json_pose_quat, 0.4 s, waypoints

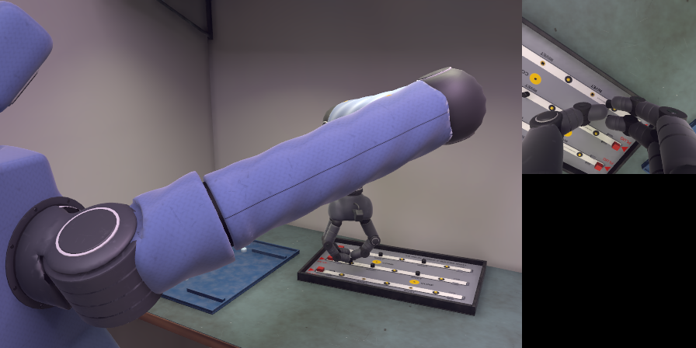R 795 -356 70, -1 0 -100, -49 87 0, 0, tips 0 -14 159, 15 13 161, -15 6 158. Base. Camera -411 -719 635, 86 44 -26, 44 -90 -3
{"arm": {"position": [0.795, -0.356, 0.070], "rotation": [0.004, 0.251, -0.968, -0.001], "gripper": 0.000, "thumb": [0.000, -0.014, 0.159], "index": [0.015, 0.013, 0.161], "middle": [-0.015, 0.006, 0.158]}, "base": [0.000, 0.000, 0.000]}

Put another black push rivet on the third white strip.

{"arm": {"position": [0.808, -0.473, 0.064], "rotation": [0.003, 0.182, -0.983, -0.001], "thumb": [0.000, -0.009, 0.157], "index": [0.015, 0.004, 0.157]}}
